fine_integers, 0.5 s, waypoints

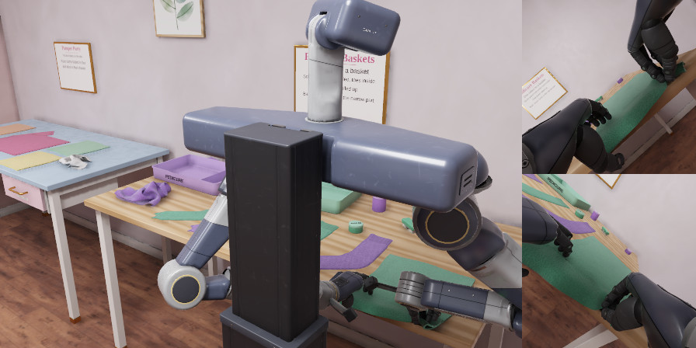R 339 -85 19, 24 4 -97, 95 19 24, 0, tips 14 39 124, 20 52 125, 4 56 125, -13 49 122, -27 50 109. L 332 70 4, 57 -3 -82, -82 12 -57, 64, tips 15 -7 124, 21 -86 126, 4 -86 126, -12 -87 122, -27 -88 109. Base. Camera -668 -458 751, 71 62 -32, 65 -76 -2
33895,-8487,1936,18810,22963,2755,0,1403,3950,12396,1982,5237,12539,432,5583,12505,-1290,4884,12204,-2744,5007,10913,33207,6951,359,-17478,19933,-5774,6383,1483,-711,12412,2108,-8607,12563,406,-8581,12572,-1215,-8686,12189,-2744,-8835,10904,0,0,0

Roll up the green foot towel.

33888,-8483,1802,18821,22974,2736,0,1761,6187,11433,1965,4023,11989,435,4923,12206,-1263,4869,12147,-2713,5086,10906,33410,7075,879,-17460,19814,-5647,4959,1483,-1411,12512,2104,-7833,12563,409,-7639,12577,-1211,-7911,12189,-2732,-7832,10923,4,-15,-1
